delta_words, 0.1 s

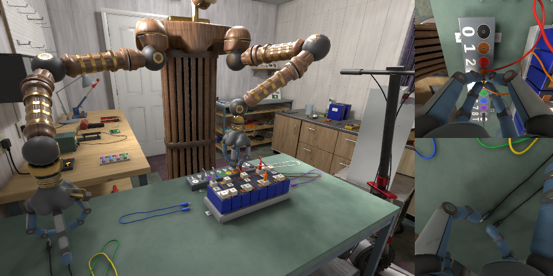R -457 501 514, 0 100 0, -79 0 -61, 24, tips 0 -22 163, 146 0 157, 0 22 163, -146 0 158. L 142 451 908, 0 100 0, 95 0 -31, 13, tips 0 18 179, 16 0 180, 1 -15 179, -16 0 179. Base. Camera 529, 0 33 94, 100 -1 0

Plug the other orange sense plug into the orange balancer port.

R right 1 down 17 away 1 tipaway 0 open 1t500500500i500500500m500500500r500500501 L up 25 away 1 tipaway 0 open 17t500507500i510500499m499489500r491500500 B500500500
